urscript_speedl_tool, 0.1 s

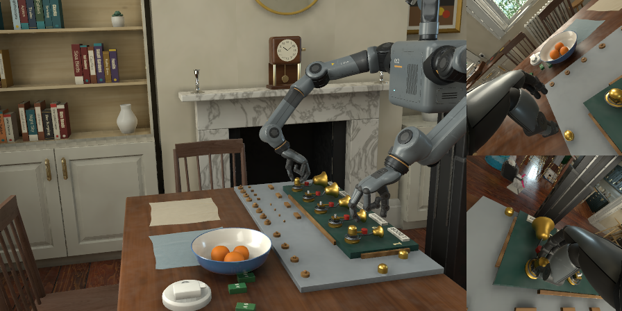R 247 566 1849, -1 100 0, 99 1 -14, 18, tips 17 29 123, 25 63 124, 6 64 124, -14 43 56. L 357 472 1195, 0 100 0, 98 0 18, 63, tips 17 -7 124, 27 -86 125, 6 -87 125, -13 -40 67. Base. Camera 654, -1 24 97, 100 3 0

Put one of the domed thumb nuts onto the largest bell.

speedl(in_tool([0.003, 0.004, 0.001, 0.00, 0.03, 1.99]), a=5) # right
rq_move(247) # right
set_thumb([0.000, 0.000, 0.000]) # right
set_index([0.000, 0.000, 0.000]) # right
set_middle([0.000, 0.000, 0.000]) # right
set_ring([0.000, 0.000, 0.000]) # right
speedl(in_tool([0.000, 0.000, 0.000, 0.00, 0.00, 0.00]), a=5) # left
rq_move(88) # left
set_thumb([0.000, 0.000, 0.000]) # left
set_index([0.000, 0.000, 0.000]) # left
set_middle([0.000, 0.000, 0.000]) # left
set_ring([0.000, 0.000, 0.000]) # left
set_base([0.000, 0.000, 0.00])
